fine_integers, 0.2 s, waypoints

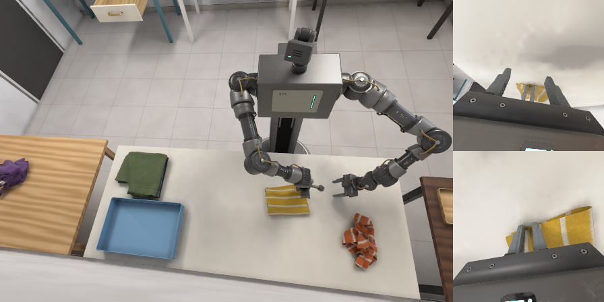R 433 108 820, 1 21 -98, 100 4 2, 17. L 408 262 850, -1 -57 -82, 100 -2 0, 70. Base. Camera 859 -123 2270, -41 -16 -90, -11 99 -12
43315,10824,82013,-20745,-21608,-2395,1705,40765,26181,84976,18934,18536,-5967,6984,0,0,0

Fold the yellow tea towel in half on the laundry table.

43325,10843,82008,-20658,-21688,-2386,1105,40759,26188,84974,18934,18535,-5969,6984,24,0,2
